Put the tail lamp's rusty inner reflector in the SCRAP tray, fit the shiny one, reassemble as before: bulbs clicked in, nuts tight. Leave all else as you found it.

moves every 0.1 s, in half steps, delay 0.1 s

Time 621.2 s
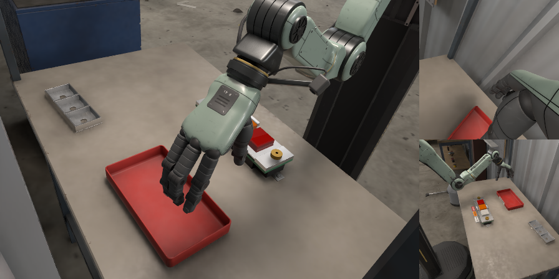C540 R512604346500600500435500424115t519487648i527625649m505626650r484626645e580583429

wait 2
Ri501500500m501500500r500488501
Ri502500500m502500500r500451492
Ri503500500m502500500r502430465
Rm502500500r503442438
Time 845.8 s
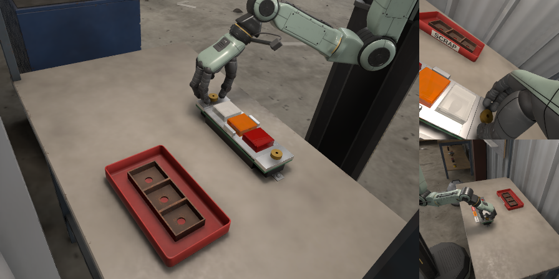C540 R515632452500600500419500442034t520530649i531583650m509583650r487549580e620597473

R500500502500436500500
R498500500500446498500
R498500500500462498500
R500500500500482500500
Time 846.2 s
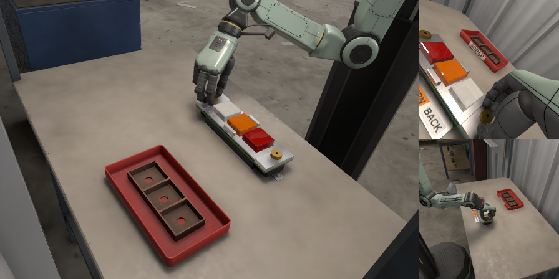C540 R515632452500600500446500416034t520530649i531583650m509583650r487549580e611596474

R502500500
hold
hold
Rt500503500i500498500m500498500
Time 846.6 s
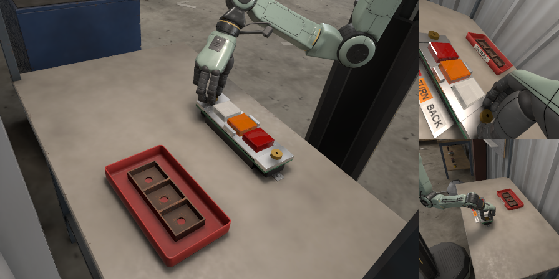C540 R515632452499600500450500414034t520530649i531583650m509583650r487549580e609596474

Rt500506500i500494500m500494500
Rt500510500i500491500m500491500
Rt500505500i500495500m500495500
Rt500499500i500495500m500495500
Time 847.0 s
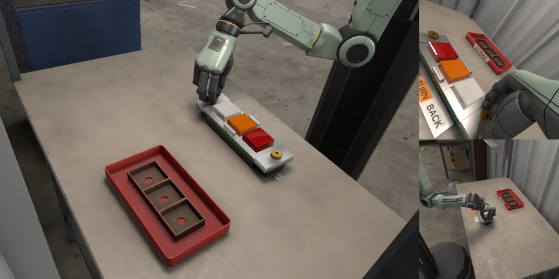C540 R515632452500600500449500414021t520535649i531575650m509576650r487549580e609596474

Rt500504499i499499500m500498500
Rt501516495i499494498m499494497r500500497
Rt502526491i498490496m499490495r500500496
R500500500500506500500t503529490i498489496m499488495
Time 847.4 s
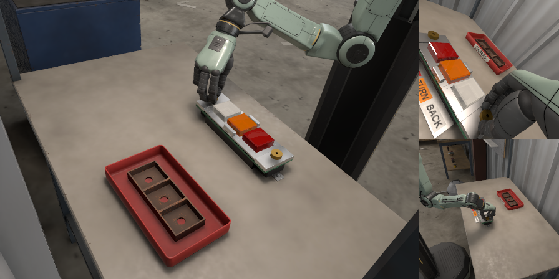C540 R515632452500600500449500414018t520537648i531573649m508575649r487549577e609596474

R498498500500522500500i498489496r500500497
R498498498500540500500t502525491r500500497
R500500498500558500500t502526491r500500497
R498500500500568500500t503527491r500501497
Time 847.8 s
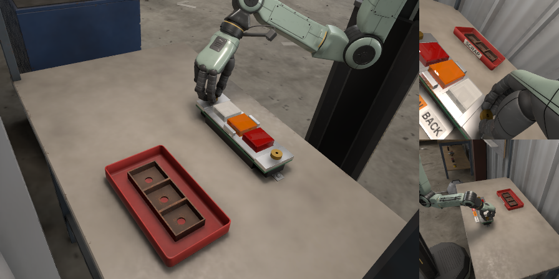C540 R515632452500600500427500431017t518537648i530572649m508575649r487549573e616597473

R498498500500566500500r500501497
R498498498500562502500t506527491m500488495r500501497
R498498500500560502500
R498498500500558502500t507527491r500501497
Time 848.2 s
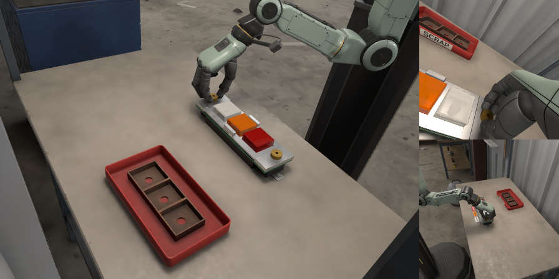C540 R515632452500600499404500473016t516538648i531572649m508575650r487550570e625597474

R498498500502558500500
R498498500502560500500
R498500500500562500500t510526491m499487494r500501499
R498498500500562500500
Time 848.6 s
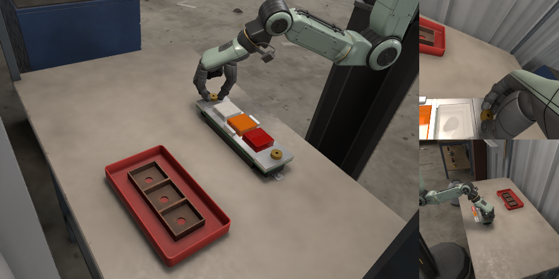C540 R515632451500600500401500517016t515538648i531572649m508575650r487551567e625596475

R500498502500564500500
R500500502500566500500
R500500502500560498500
R500498502500552498500t512526491m499486494
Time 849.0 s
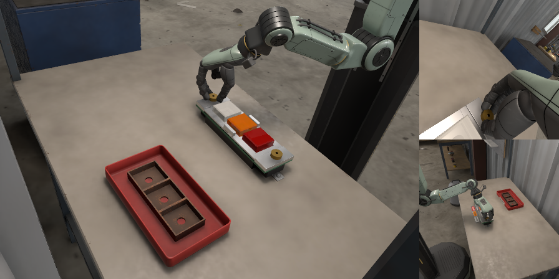C540 R515632451499600499419500559016t515538648i531571649m508576650r487552567e618597472

R502498502500534498500
R502498502502516498500t513527491
hold
Rt514527491
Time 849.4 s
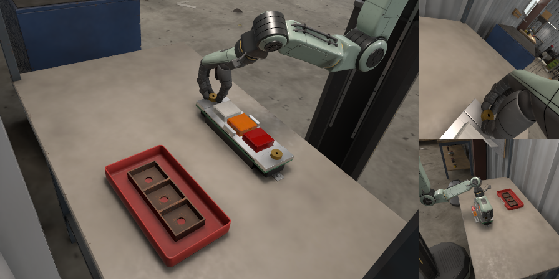C540 R515632451499600500429499571016t515538648i531571649m508576650r487552567e614596470

Rt514525491
Rt507512497i499496499m500493497
Rt499500500i499500500m500499500
Rt499500500i500501500m500501500
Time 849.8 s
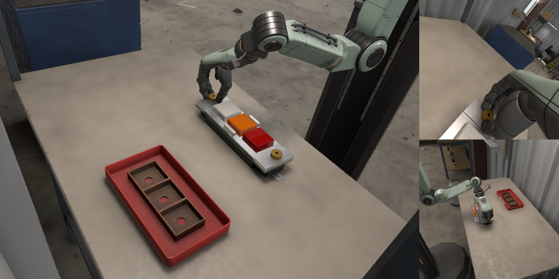C540 R515632451499600500429499571018t514537648i531572649m508577650r487552567e614596470

Rt500499500
Ri500500499m500501500
Rt501499500i500501500m500502500
Rt501495500i500505500m500505500r500499501
Rt504492500i499509501m500506500r500498506
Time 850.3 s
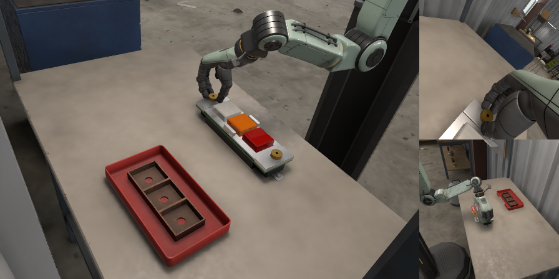C540 R515632451500600500430500571022t514535648i532575649m508578650r487552567e614596470

Rt504494500i499509500m500504500r500499507
Rt503498500i499504500r500500508
Rt502499500r500499506
Rt502499501r500498505
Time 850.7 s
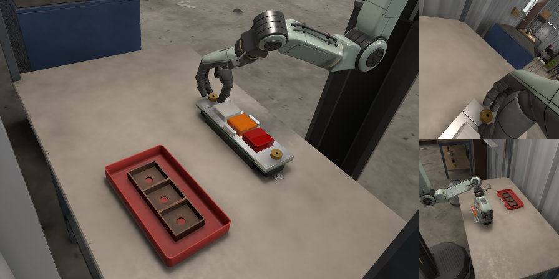C540 R515632452500600500430500571034t518530648i531584649m508583650r487550574e614596470

R500494500500494500500t503498501
R500482500500486500500
R500470500500476500500r500500501
R500460500500468500500t500499500
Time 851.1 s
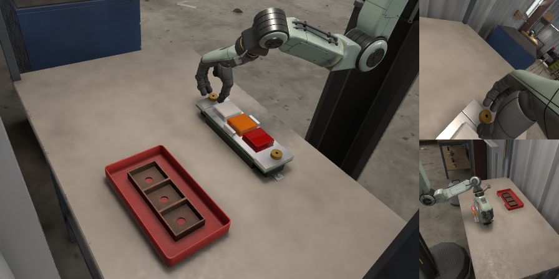C540 R515630452500600500426500568035t520529649i530583649m508583650r487548579e615596470

R500458500500464500500t499500500
R500460500498462500500
R500464500498462500500
R500464500500462500500
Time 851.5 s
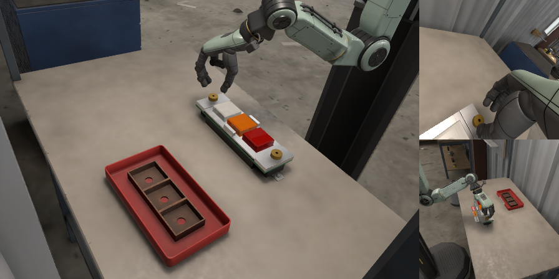C540 R515620451500600500409500542036t520529649i530583649m508583650r487548580e618597472

R500466500500466502500
R500472500500472502500
R500482500500482500500
R500492500500492500500
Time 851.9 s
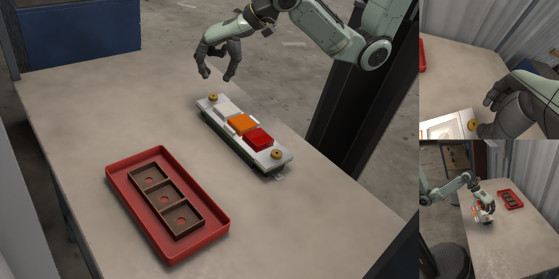C540 R515614451500600500402500520036t520529649i530583649m508583650r487548580e618597472

hold
hold
hold
hold
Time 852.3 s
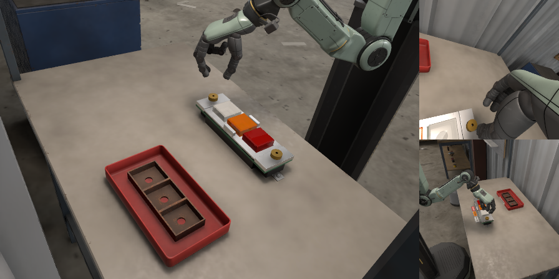C540 R515613451500600500402500518036t520529649i530583649m508583650r487548580e618597473

hold
hold
hold
hold
